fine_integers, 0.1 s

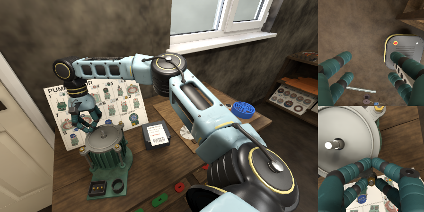R 552 -177 188, -14 10 -99, 60 80 -1, 0, tips 18 -5 130, 19 8 131, -19 14 130, -19 -12 131. L 303 400 241, 0 0 -100, 0 -100 0, 56, tips 19 36 131, 19 -36 131, -19 -37 131, -19 36 131. Base. Head -49 37. Camera 110 -65 574, 52 -60 -61, -76 -65 0
55208,-17708,18767,-9493,-28243,-713,0,1849,-513,13039,1857,784,13058,-1857,1382,13014,-1857,-1215,13092,30318,40008,24130,31384,40,47,5626,1875,3604,13096,1857,-3642,13087,-1857,-3655,13085,-1857,3628,13096,0,0,0,-8614,6543

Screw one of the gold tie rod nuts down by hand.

56091,-17009,18818,-18633,-23586,-1595,0,1849,-249,12928,1857,363,12854,-1857,1089,12908,-1857,-633,12885,30304,40027,24114,31384,40,54,5618,1879,3619,13098,1857,-3658,13087,-1857,-3674,13085,-1857,3606,13095,0,9,5,-8597,6542
